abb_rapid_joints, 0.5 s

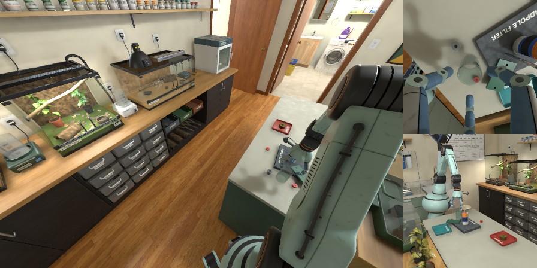R joints 61 29 108 10 40 49, 218 -413 130, 0 1 -100, -46 -89 -1, 71, tips 0 -43 146, 38 21 146, -38 22 146. Torso joints 283. Base. Camera 47 177 738, 66 -29 -69, -41 -91 0
MoveAbsJ [60.7,28.9,108.1,10.4,40.4,48.9], vmax, fine, tool0;
g_MoveTo 71.0;
Set_thumb [0.0,-43.4,146.2];
Set_index [38.1,21.4,146.3];
Set_middle [-37.7,21.6,146.2];
Set_torso [283.0];
Set_base [0.0,0.0,0.0];

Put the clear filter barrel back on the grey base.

MoveAbsJ [60.7,30.0,108.4,10.7,39.3,47.8], vmax, fine, tool0;
g_MoveTo 71.4;
Set_thumb [0.0,-43.6,146.2];
Set_index [38.4,21.5,146.3];
Set_middle [-38.0,21.7,146.2];
Set_base [0.1,0.0,0.0];
